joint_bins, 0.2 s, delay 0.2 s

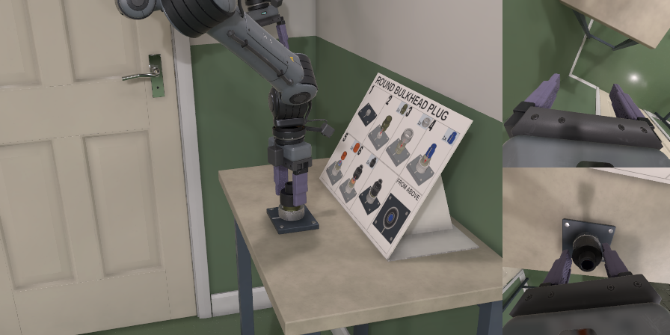R joints 1 38 -40 79 -42 -45 -108, 290 -299 65, 0 0 -100, 12 -99 0, 59. L joints 7 -7 -5 94 49 -93 48, 484 202 277, 16 -15 -98, -99 -5 -15, 94. Torso joints 786. Base. Camera -233 -1335 584, 36 86 -37, 91 -40 -4

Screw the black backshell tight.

142 135 103 129 131 136 67 159 128 128 128 128 128 128 128 255 128 128 128 128
